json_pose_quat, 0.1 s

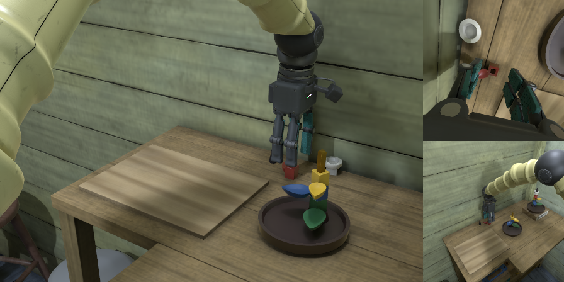R 895 -161 861, 0 0 -100, -100 6 0, 52. Camera 13 -518 1331, 77 47 -43, 52 -86 -2
{"arm": {"position": [0.895, -0.161, 0.861], "rotation": [0.000, -0.684, 0.729, 0.001], "gripper": 0.052}}

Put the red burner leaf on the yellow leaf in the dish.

{"arm": {"position": [0.895, -0.161, 0.853], "rotation": [0.000, -0.687, 0.726, 0.001]}}
